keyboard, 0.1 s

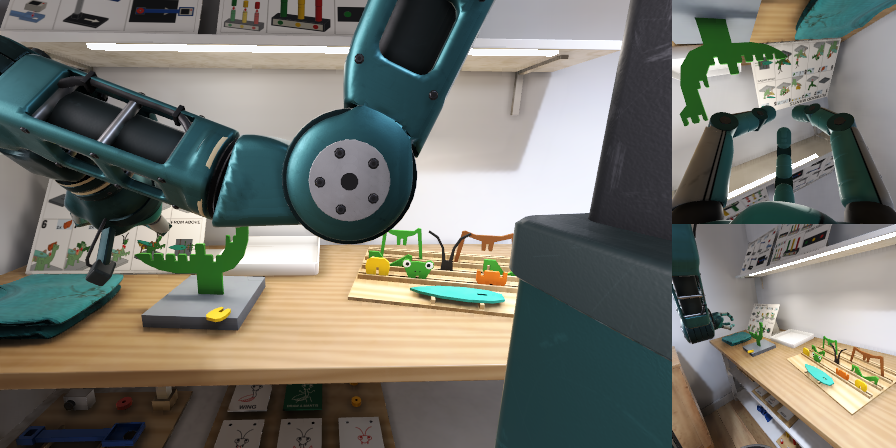R -294 91 459, -43 35 83, -75 -65 -12, 23, tips 0 -20 153, 17 10 153, -17 10 152. Base. Camera 1073, 0 24 97, 100 0 0

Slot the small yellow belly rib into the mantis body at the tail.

> d13 f20 s3 e2 l2 x1
